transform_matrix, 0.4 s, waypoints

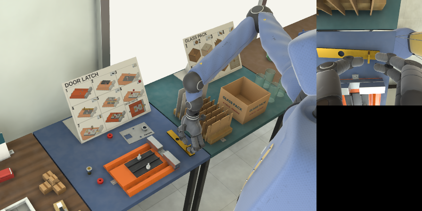R 516 -295 37, -4 1 -100, -92 39 4, 26, tips 0 -25 159, 15 24 160, -15 23 160. Base. Camera 73 862 1283, 37 -68 -64, -85 -52 7
matrix: -0.393 -0.919 -0.037 0.516 -0.920 0.393 0.005 -0.295 0.010 0.037 -0.999 0.037; gripper: 0.026; thumb: 0.000 -0.025 0.159; index: 0.015 0.024 0.160; middle: -0.015 0.023 0.160
base: 0.000 0.000 0.000

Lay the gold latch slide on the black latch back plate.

matrix: -0.393 -0.919 -0.037 0.516 -0.920 0.393 0.005 -0.298 0.010 0.036 -0.999 0.019
